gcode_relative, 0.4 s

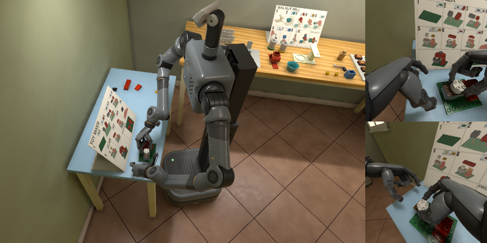R 366 99 75, -16 60 -78, 99 13 -10, 14, tips 18 25 124, 25 66 125, 6 45 63, -14 42 56. L 401 185 65, -16 -62 -76, -99 12 12, 45, tips 17 -4 122, 27 -88 123, 6 -44 75, -13 -40 67. Base. Camera 399 868 1328, -18 -59 -79, -98 20 7

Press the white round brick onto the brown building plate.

T1 G91 G1 X0.2 Y-0.9 Z-3.8 A-0.2 B0.3 C-0.6 S0.4
T2 G91 G1 X0.0 Y0.0 Z0.0 A0.0 B0.0 C0.0 S45.4
